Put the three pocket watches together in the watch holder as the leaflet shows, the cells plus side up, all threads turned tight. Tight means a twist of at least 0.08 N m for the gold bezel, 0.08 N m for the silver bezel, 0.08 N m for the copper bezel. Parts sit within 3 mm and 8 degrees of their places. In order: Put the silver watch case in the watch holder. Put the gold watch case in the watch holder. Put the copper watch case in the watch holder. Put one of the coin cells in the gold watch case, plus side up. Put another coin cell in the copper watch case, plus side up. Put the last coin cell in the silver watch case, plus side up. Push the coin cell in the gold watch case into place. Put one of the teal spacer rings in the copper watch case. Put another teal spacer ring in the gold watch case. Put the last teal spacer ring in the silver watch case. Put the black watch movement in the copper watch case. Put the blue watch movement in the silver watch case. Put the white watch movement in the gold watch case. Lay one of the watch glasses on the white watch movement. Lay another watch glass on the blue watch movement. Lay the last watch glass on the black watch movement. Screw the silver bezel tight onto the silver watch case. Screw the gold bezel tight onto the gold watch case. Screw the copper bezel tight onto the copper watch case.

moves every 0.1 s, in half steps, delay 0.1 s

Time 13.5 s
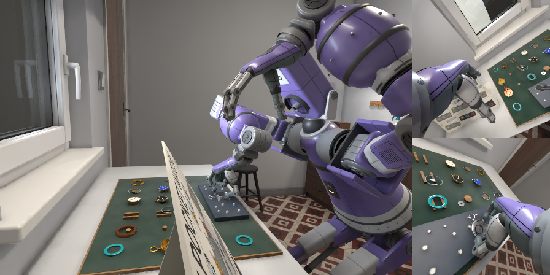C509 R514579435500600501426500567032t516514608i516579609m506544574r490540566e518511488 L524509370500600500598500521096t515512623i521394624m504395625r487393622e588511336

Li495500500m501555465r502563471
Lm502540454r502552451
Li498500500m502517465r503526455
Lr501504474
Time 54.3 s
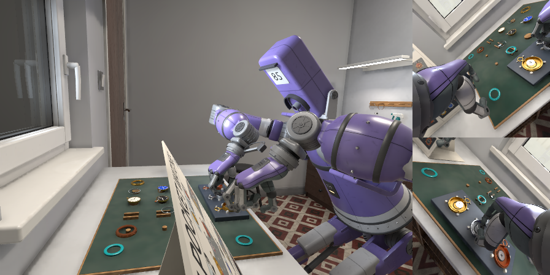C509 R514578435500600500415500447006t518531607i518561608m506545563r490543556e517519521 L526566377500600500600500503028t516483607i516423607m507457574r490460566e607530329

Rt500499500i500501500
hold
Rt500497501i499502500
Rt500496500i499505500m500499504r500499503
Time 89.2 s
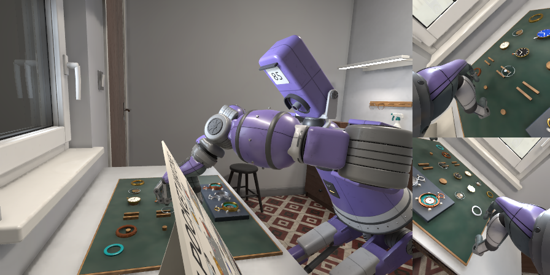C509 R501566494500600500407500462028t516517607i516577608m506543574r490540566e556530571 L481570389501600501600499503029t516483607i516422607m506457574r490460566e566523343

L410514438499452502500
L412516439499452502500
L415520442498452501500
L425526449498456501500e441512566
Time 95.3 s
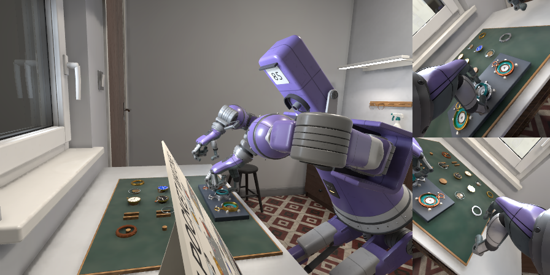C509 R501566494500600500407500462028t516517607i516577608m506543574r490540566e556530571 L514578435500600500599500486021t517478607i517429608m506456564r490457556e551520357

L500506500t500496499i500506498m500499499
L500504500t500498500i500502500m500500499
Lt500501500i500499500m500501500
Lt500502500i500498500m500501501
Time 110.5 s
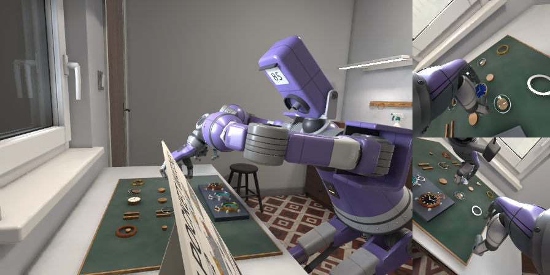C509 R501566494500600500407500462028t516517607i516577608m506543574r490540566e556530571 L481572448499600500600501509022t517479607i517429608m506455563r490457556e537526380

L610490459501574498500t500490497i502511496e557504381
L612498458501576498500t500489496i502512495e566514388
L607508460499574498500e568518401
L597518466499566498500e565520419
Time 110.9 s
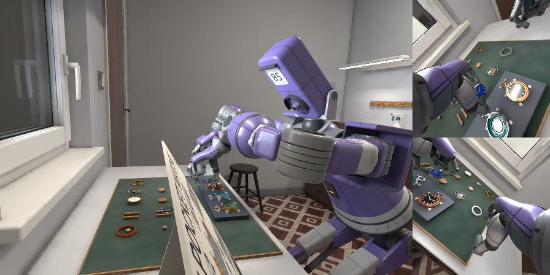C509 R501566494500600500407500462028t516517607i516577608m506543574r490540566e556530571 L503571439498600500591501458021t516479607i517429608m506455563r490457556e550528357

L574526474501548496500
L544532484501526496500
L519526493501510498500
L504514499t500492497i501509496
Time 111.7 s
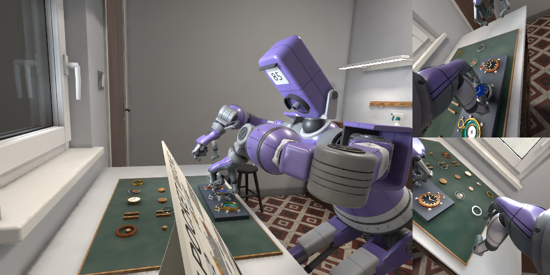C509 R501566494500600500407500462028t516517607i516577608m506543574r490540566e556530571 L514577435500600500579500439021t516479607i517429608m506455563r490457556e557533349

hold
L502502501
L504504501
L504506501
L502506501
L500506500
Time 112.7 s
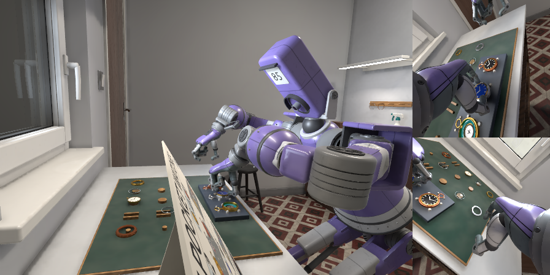C509 R501566494500600500407500462028t516517607i516577608m506543574r490540566e556530571 L515579436500600500579500439022t516479607i517429608m506455563r490457556e557534349

Lt500503500i500497500
Lt500503500i500495500m500501505r500502504
Lm500500506r500503506
Lt500500499i500498499m500500506r500503507
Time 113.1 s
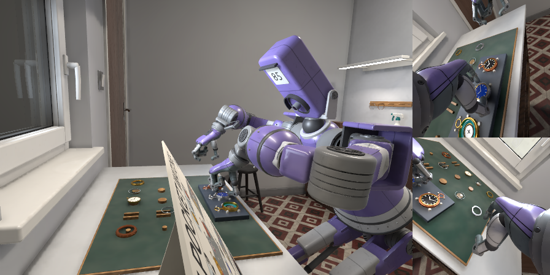C509 R501566494500600500407500462028t516517607i516577608m506543574r490540566e556530571 L515579436500600500579500439026t516482607i517426608m506456564r490458556e557534349

Lm500500506r500501506
Lm500501505
Lr500499503
Lm500500502
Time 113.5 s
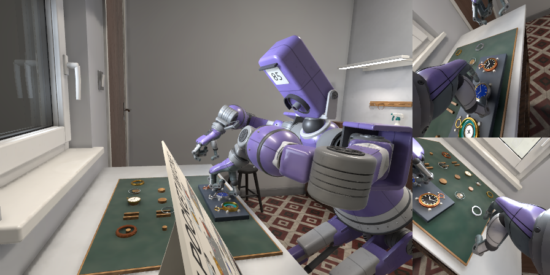C509 R501566494500600500407500462028t516517607i516577608m506543574r490540566e556530571 L515579436500600500579500439027t516482606i517424607m506456572r490460565e557534349

hold
L494490500500498500500
L484470499
L462460495500492500500t499502500i499499500
L435462494500484500500e481474522
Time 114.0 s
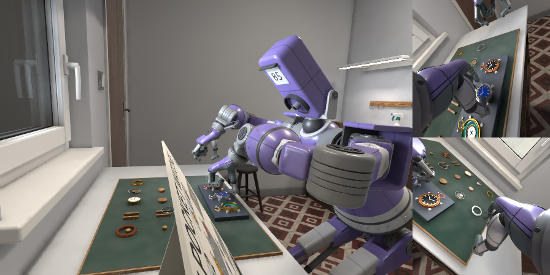C509 R501566494500600500407500462028t516517607i516577608m506543574r490540566e556530571 L513575436500600500580500440027t516482606i517424607m506456574r490460566e556531350

L415472492500474500500
L407482490500466500500
L405490489500464500500
L405494489499464502500
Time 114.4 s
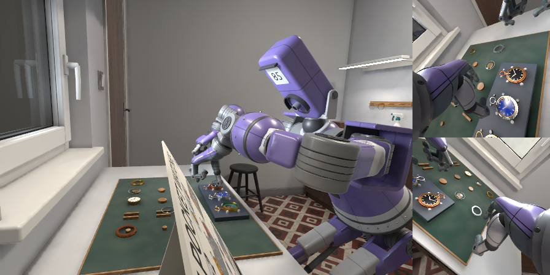C509 R501566494500600500407500462028t516517607i516577608m506543574r490540566e556530571 L498570434501600500589500454029t516483607i516423607m506456574r490460566e552528355

L407498490499464502500e465490548
L405500489499462502500e467488551
L405502491499462502500
L403506491499462502500
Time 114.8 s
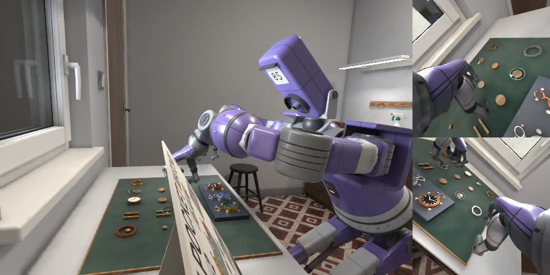C509 R501566494500600500407500462028t516517607i516577608m506543574r490540566e556529571 L476569431501600500598499482029t516483607i516423607m506456574r490460566e543527367

L405510489499464502500
L407512490499464502500
L411516491499462502500
L415520492499462502500
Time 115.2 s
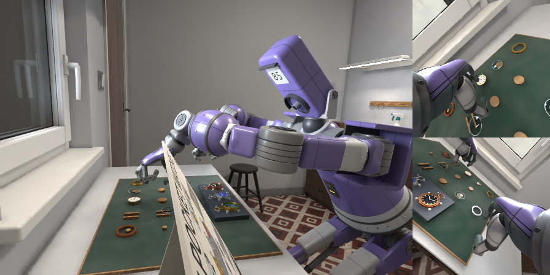C509 R501566494500600500407500462028t516517607i516577608m506543574r490540566e556529571 L456571429501600501600499508029t516483607i516423607m506456574r490460566e536529383

L435522494499468502500
L456524495498476501500
L476520497497486503500
L490510499499494504500
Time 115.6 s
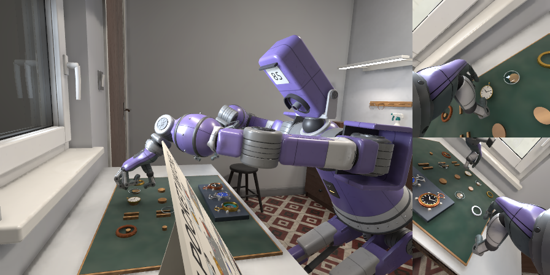C509 R501566494500600500407500462028t516517607i516577608m506543574r490540566e556529571 L444575428501600500596499528029t516483607i516423607m506456574r490460566e533531396

L496502499499498502500
hold
hold
hold
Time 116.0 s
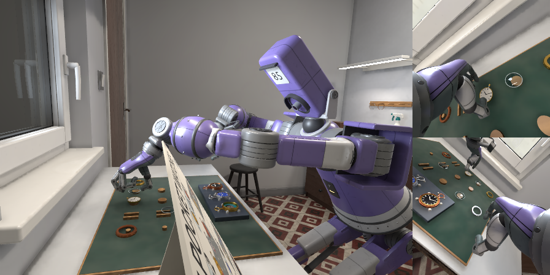C509 R501566494500600500407500462028t516517607i516577608m506543574r490540566e556529571 L444576428500600500596500529029t516483607i516423607m506456574r490460566e533531397

hold
L502518501e499502498
L502536501
L502536499
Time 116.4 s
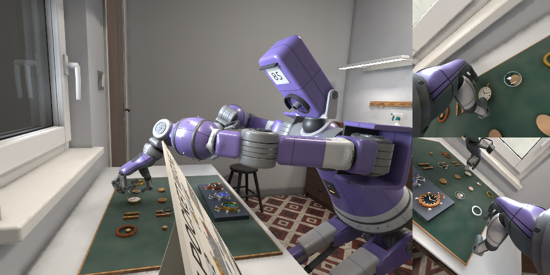C509 R501566494500600500407500462028t516517607i516577608m506543574r490540566e556530571 L444579428500600500596500529029t516483607i516423607m506456574r490460566e533532396

L501526498
L500512500
hold
L500500500
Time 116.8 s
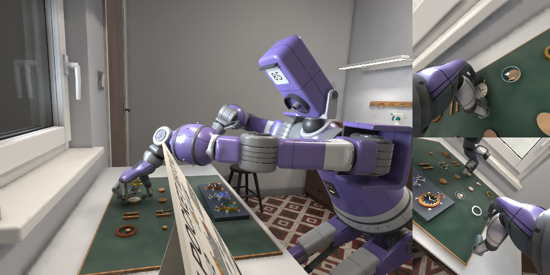C509 R501566494500600500407500462028t516517607i516577608m506543574r490540566e556530571 L444583428500600500596500529029t516483607i516423607m506456574r490460566e533534396

Lt500498500i500503500
Lt501495500i501505500
L500502500
Lt501496500i501505500
Li500505500
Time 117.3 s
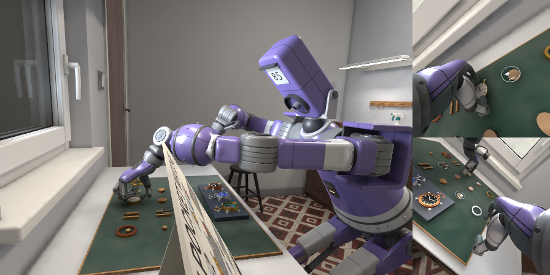C509 R501566494500600500407500462028t516517607i516577608m506543574r490540566e556530571 L444583428500600500596500529021t516479607i517429608m506456574r490460566e533534396

Lt500503500i500502500
Lt500498499i500503499m500500499r500500499
Lm500500497r500500498
Lt500496499i500504499r500500497
Lt500495499i501506499m500500497r500500497
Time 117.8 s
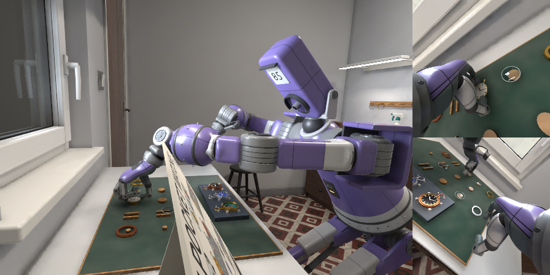C509 R501566494500600500407500462028t516517607i516577608m506543574r490540566e556530571 L444583428500600500596500529021t517480607i517429607m506456573r490460565e533534396

Li501507498m500500497r500500497
Lt500494498m500500497
Lt500493498i501508497m500500497r500499498
hold
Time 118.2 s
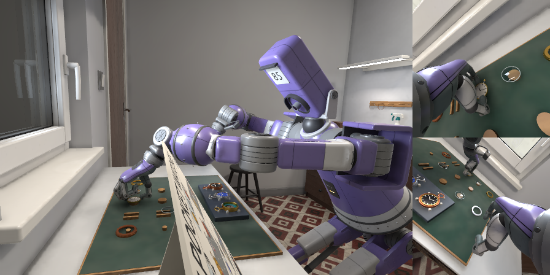C509 R501566494500600500407500462028t516517607i516577608m506543574r490540566e556530571 L444583428500600500596500529021t517479607i517429608m506456569r490459562e533534396

Lt501492497i502509496m500499498r500499498
L500500500
L500490500t501491497i502511496m500500498r500499498
L506478500t500490497m500500498r500499498
L530462496500496500500
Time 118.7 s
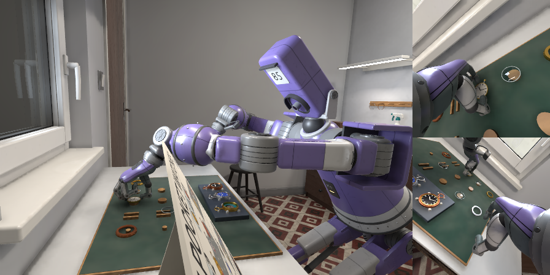C509 R501566494500600500407500462028t516517607i516577608m506543574r490540566e556530571 L444582428500600500596500529022t517479607i517430608m506456566r490458559e533534396

L560454488500488500500t500488496i502512495m500499498r500500498
L584460483500480500500e522464425
L601466481500474500500e525462428
L607476481501470498500
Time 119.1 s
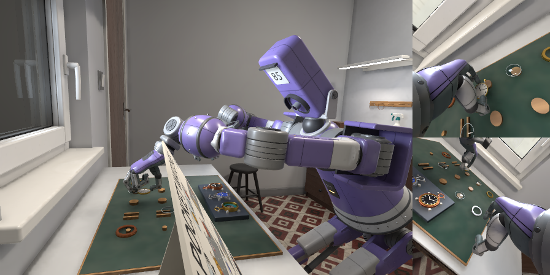C509 R501566494500600500407500462028t516517607i516577608m506543574r490540566e556530571 L455574426499600500593501536022t517479607i518430608m506455564r490457557e535528385

L610482480501468498500
L611490478501468498500
L611492478501468498500e522488459
L610494480499468498500e521472471
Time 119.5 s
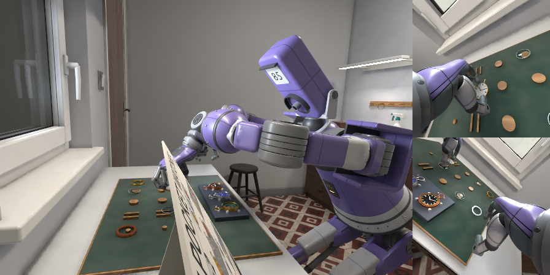C509 R501566494500600500407500462028t516517607i516577608m506543574r490540566e556530571 L480570421499600500581501558022t517479607i518430608m506455563r490458556e542524370

Re502500501 L611498482499468498500e526450476
L614504481499468498500e527436485
L611510478501468496500e526444489
L599520481501470496500e516476488
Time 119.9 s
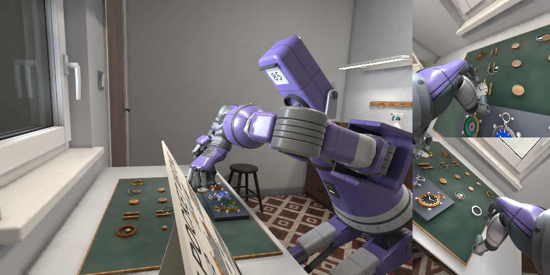C509 R501566494500600500407500462028t516517607i516577608m506543574r490540566e556530571 L500570418498600500569501573022t517479607i518430608m506455563r490458556e546516367

L584528485499476498500e509488492
L555532489499486498500e506484500
L529528494e503488503
L511518499501496498500
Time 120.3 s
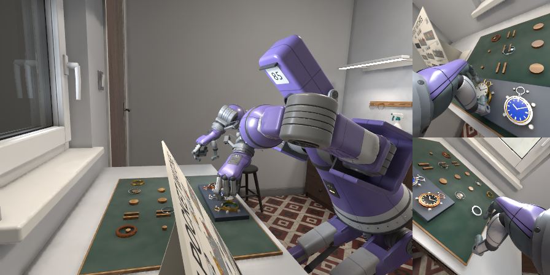C509 R501566494500600500407500462028t516517607i516577608m506543574r490540566e556529571 L518576415499600500556500583022t517479607i518430608m506455563r490458556e549510365

R500500500
L500500500
hold
hold
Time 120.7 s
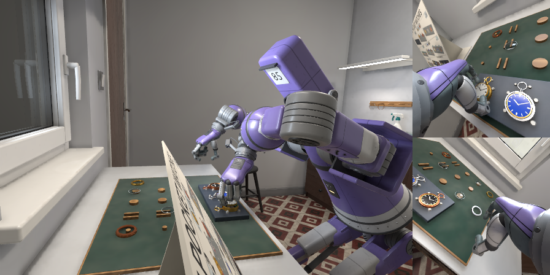C509 R501566494500600500407500462028t516517607i516577608m506543574r490540566e556529571 L518577415500600500555500584022t517479607i518430608m506455563r490458556e549511365

hold
L500504500
L502506501500498500500
L502508501
Lt500491497i501509497
L500504500t500497499i500503499
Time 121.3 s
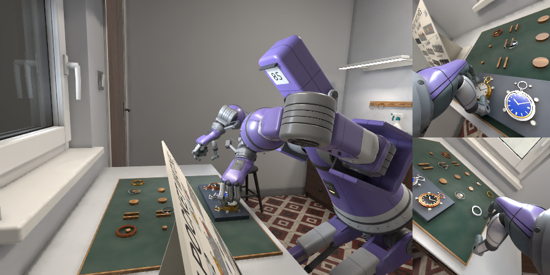C509 R501566494500600500407500462028t516517607i516577608m506543574r490540566e556529571 L519578415500600500554500584022t517479607i518430608m506455563r490458556e548511366

Lt500501500i500499500
Lt500502500
Lt500503500i500498500
Lt499504500i499495500m500501502r500501502
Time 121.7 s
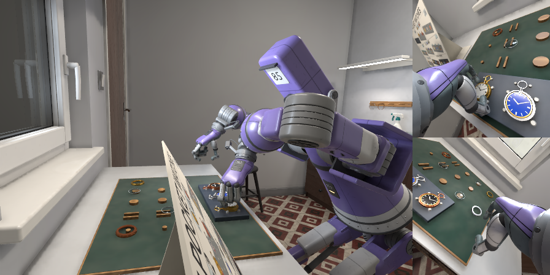C509 R501566494500600500407500462028t516517607i516577608m506543574r490540566e556529571 L519579415500600500554500584023t517480607i518429608m506455563r490458556e548512366

Lt499502500m500501505r500501505
Lm500500506r500502506
Lt500499499m500500506r500501506
Lm500500505r500501505
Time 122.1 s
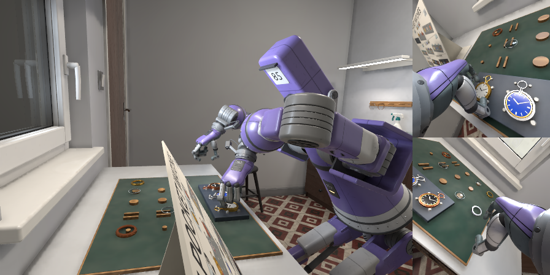C509 R501566494500600500407500462028t516517607i516577608m506543574r490540566e556529571 L519579415500600500554500584028t516483607i517424608m506456568r490459561e548512366

Lm500501504
hold
hold
L490480499500502500500m500500501
